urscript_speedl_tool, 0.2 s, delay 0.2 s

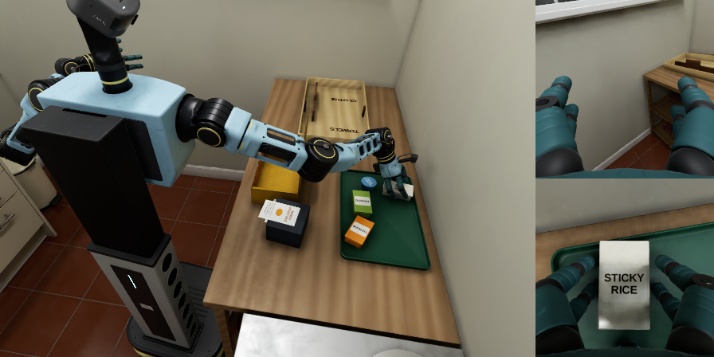R 471 794 792, 51 84 -18, -33 0 -95, 65, tips 19 -41 131, 19 41 131, -19 40 131, -19 -41 131. L -525 487 1198, 65 7 76, 73 20 -65, 112, tips 19 66 131, 19 -66 131, -19 -66 131, -19 66 131. Base. Camera 1679, 0 69 73, 100 0 0

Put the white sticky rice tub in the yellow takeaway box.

speedl(in_tool([0.001, 0.002, 0.001, -0.01, 0.03, 0.04]), a=5) # right
rq_move(137) # right
set_thumb([0.000, 0.016, 0.000]) # right
set_index([0.000, -0.013, 0.000]) # right
set_middle([0.000, -0.013, 0.000]) # right
set_ring([0.000, 0.013, 0.000]) # right
speedl(in_tool([0.000, 0.000, 0.000, 0.00, 0.00, 0.00]), a=5) # left
rq_move(0) # left
set_thumb([0.000, 0.000, 0.000]) # left
set_index([0.000, 0.000, 0.000]) # left
set_middle([0.000, 0.000, 0.000]) # left
set_ring([0.000, 0.000, 0.000]) # left
set_base([0.000, 0.000, 0.00])
